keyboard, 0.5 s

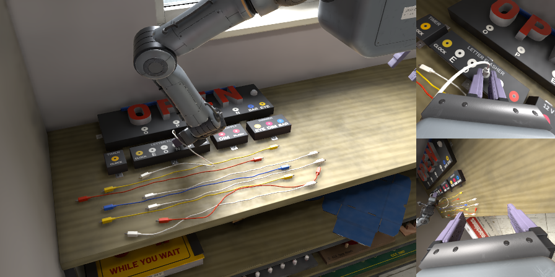R 636 657 1193, -53 85 -5, 84 53 12, 94. L -102 872 1094, -54 71 45, 64 0 77, 17. Base. Camera 897, 0 62 79, 100 0 0

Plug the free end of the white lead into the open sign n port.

L> d21 r48 s16 k8 l10 z8
